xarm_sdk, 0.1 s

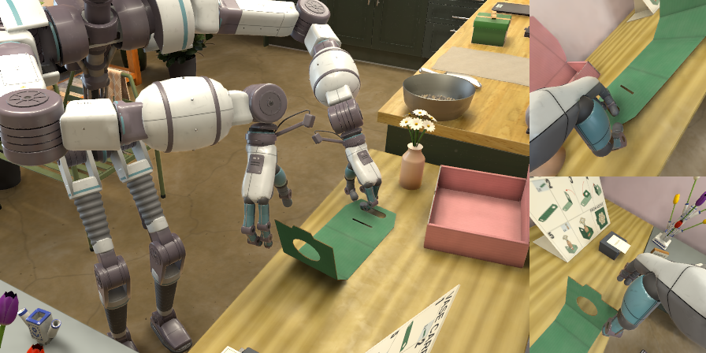R 733 100 203, 4 27 -96, 48 -85 -22, 101, tips 22 -2 153, 30 118 155, 6 119 154. L 602 488 12, -4 1 -100, -100 3 4, 9, tips 25 -36 133, 28 -76 136, 9 -56 78. Base. Camera 1530 -465 918, -70 48 -53, 57 82 -2
right.set_servo_cartesian([732.7, 100.2, 202.8, -167.0, -9.3, 27.4])
right.set_gripper_position(719)
right.move_thumb(21.6, -2.4, 153.4)
right.move_index(29.6, 118.4, 154.8)
right.move_middle(5.8, 118.9, 154.3)
left.set_servo_cartesian([601.9, 488.3, 12.3, 177.8, 0.8, -91.6])
left.set_gripper_position(66)
left.move_thumb(24.6, -36.2, 133.4)
left.move_index(27.8, -75.9, 136.4)
left.move_middle(8.6, -55.9, 78.1)
base.move(0.0, 0.0, 0.0)

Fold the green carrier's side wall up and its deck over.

right.set_servo_cartesian([732.7, 101.9, 202.4, -167.1, -9.3, 27.4])
right.move_thumb(21.7, -2.7, 153.4)
right.move_index(29.5, 118.6, 154.8)
left.set_servo_cartesian([601.9, 489.2, 11.6, 177.8, 0.8, -91.6])
left.set_gripper_position(0)
left.move_thumb(26.7, -51.7, 125.9)
left.move_index(29.4, -61.8, 129.2)
left.move_middle(8.6, -56.0, 78.0)
base.move(0.1, 0.1, 0.0)
